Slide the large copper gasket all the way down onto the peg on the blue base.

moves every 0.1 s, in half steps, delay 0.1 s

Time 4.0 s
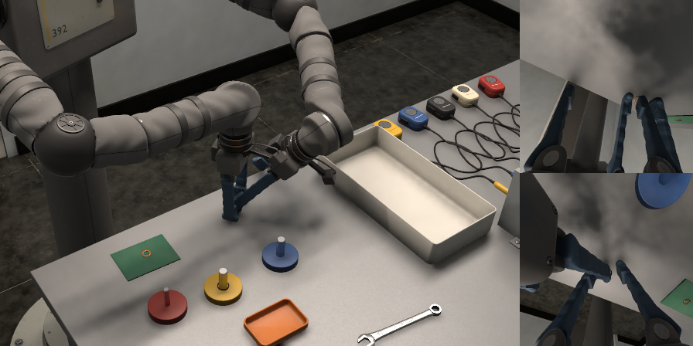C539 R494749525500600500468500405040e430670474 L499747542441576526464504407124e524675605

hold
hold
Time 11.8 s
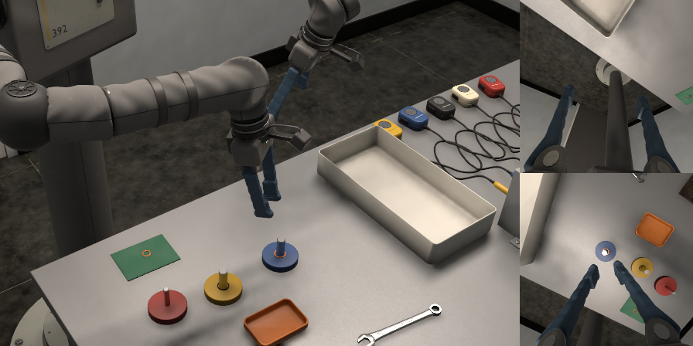C539 R510716492519598497468504405031e421648462 L519708565470594516453500412124e533647637

hold
hold
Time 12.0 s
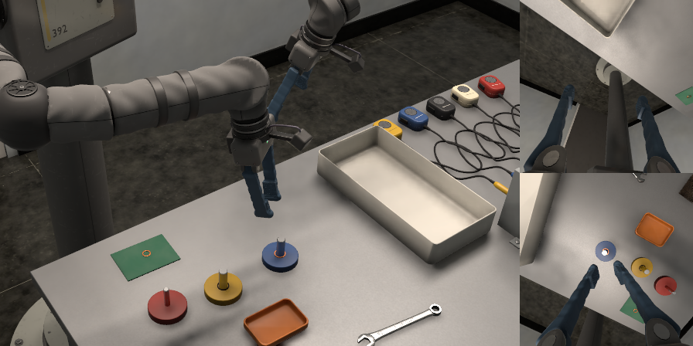C539 R510716492519598497468504405031e421648462 L519708565470594516453500412124e533647637

hold
hold
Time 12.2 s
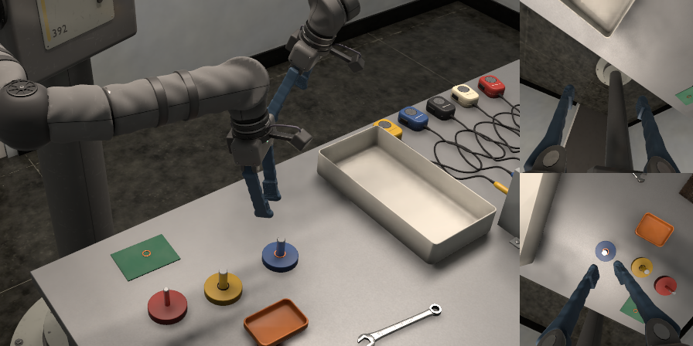C539 R510716492519598497468504405031e421648462 L519708565470594516453500412124e533647637

hold
hold
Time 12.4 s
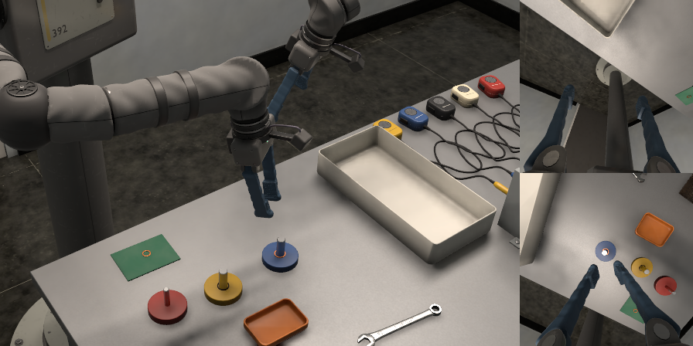C539 R510716492519598497468504405031e421648462 L519708565470594516453500412124e533647637

done
